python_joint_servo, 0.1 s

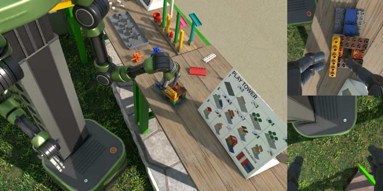R joints 1 -45 112 -1 -107 -1, 72 -222 614, 0 0 -100, 100 0 0, 126, tips 0 -75 146, 12 74 147, -12 74 147. L joints 16 -2 131 -36 -104 -135, 400 380 886, 1 1 -100, 21 98 1, 42, tips 0 30 146, 12 -29 147, -12 -29 146. Torso joints 557. Base. Camera 823 -417 1942, -37 50 -79, 80 60 0
right.servo_j([0.024, -0.780, 1.949, -0.015, -1.868, -0.024])
right.gripper.move(0.126)
right.move_thumb(0.000, -0.075, 0.146)
right.move_index(0.012, 0.074, 0.147)
right.move_middle(-0.012, 0.074, 0.147)
left.servo_j([0.281, -0.034, 2.284, -0.633, -1.807, -2.350])
left.gripper.move(0.042)
left.move_thumb(0.000, 0.030, 0.146)
left.move_index(0.012, -0.029, 0.147)
left.move_middle(-0.012, -0.029, 0.146)
torso.move(0.557)
base.move(0.000, 0.000, 0.000)

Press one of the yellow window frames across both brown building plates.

right.servo_j([0.023, -0.780, 1.950, -0.015, -1.868, -0.023])
left.servo_j([0.289, 0.006, 2.312, -0.630, -1.869, -2.397])
left.move_index(0.012, -0.030, 0.146)
